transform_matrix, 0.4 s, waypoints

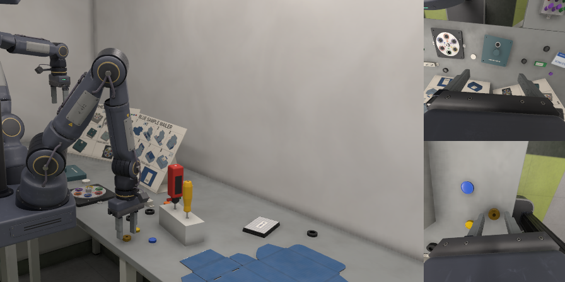R 252 -330 30, 0 1 -100, -98 -18 0, 45. L 350 385 343, 0 0 -100, 0 100 0, 110. Base. Camera -410 -1443 651, 66 72 -24, 74 -67 4
right matrix: 0.179 -0.984 0.000 0.252 -0.984 -0.179 0.006 -0.330 -0.006 -0.001 -1.000 0.030; gripper: 0.045
left matrix: -1.000 0.000 -0.002 0.350 0.000 1.000 -0.001 0.385 0.002 -0.001 -1.000 0.343; gripper: 0.110
base: 0.000 0.000 0.000

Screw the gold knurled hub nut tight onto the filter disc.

right matrix: 0.179 -0.984 0.001 0.252 -0.984 -0.179 0.004 -0.331 -0.004 -0.001 -1.000 0.016
left matrix: -1.000 0.000 -0.001 0.350 0.000 1.000 -0.001 0.385 0.001 -0.001 -1.000 0.343
base: 0.000 0.000 0.001
